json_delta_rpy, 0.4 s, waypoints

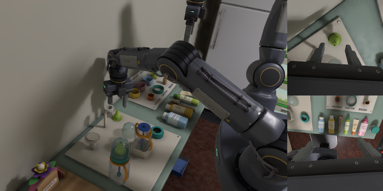R 376 -239 361, 0 0 -100, 0 -100 0, 110. L 598 -62 68, 0 0 -100, -74 -67 1, 52. Camera 315 700 676, 19 -81 -56, -96 -28 9

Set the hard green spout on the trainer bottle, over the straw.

{"right": {"position": {"x": 0.2, "y": 0.1, "z": 0.0}, "rotation": {"roll": -0.1, "pitch": -0.1, "yaw": 0.0}}, "left": {"position": {"x": 0.4, "y": 0.8, "z": -49.2}}}
